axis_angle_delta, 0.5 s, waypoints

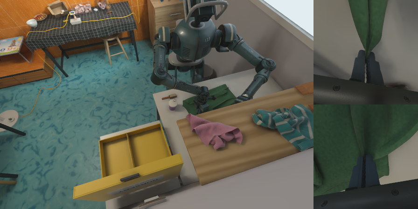R 454 29 786, 16 6 -98, 91 38 18, 3. L 558 286 826, 20 36 -91, -89 46 -1, 5. Base. Camera 921 -278 1730, -50 0 -86, 4 100 -3

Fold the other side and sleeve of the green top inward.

right position: 0.0 0.0 0.0; rotation: -0.17 -0.83 -0.53 0.1; gripper: 0.0
left position: -7.4 2.2 1.6; rotation: -0.21 0.09 0.97 16.9; gripper: 0.0
base: 0.0 0.0 0.0
